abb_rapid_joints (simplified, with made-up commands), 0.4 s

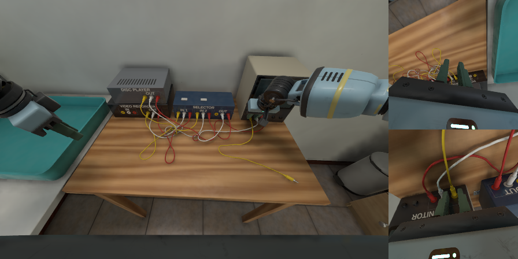R joints 130 40 -118 87 -101 54 -123, 655 -278 58, 40 -2 -91, 8 100 1, 21. L joints 127 77 -81 124 98 -89 13, 431 336 204, 20 -14 -97, 57 82 0, 21. Torso joints 383. Base. Head 0 49. Camera 201 0 482, 66 0 -75, 0 -100 0
T_ROB_R: MoveAbsJ [129.6,40.3,-118.2,86.5,-100.5,54.2,-123.3], v10, fine, tool0;
T_ROB_R: g_MoveTo 21.5;
T_ROB_L: MoveAbsJ [126.5,77.3,-80.9,124.4,97.8,-88.6,13.2], v10, fine, tool0;
T_ROB_L: g_MoveTo 21.2;
Set_torso [382.8];
Set_base [0.0,0.0,0.0];
Set_head [0.0,48.8];

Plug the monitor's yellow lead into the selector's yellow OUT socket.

T_ROB_R: MoveAbsJ [134.2,43.4,-116.6,90.7,-98.3,58.9,-124.4], v150, fine, tool0;
Set_base [0.1,0.0,0.0];
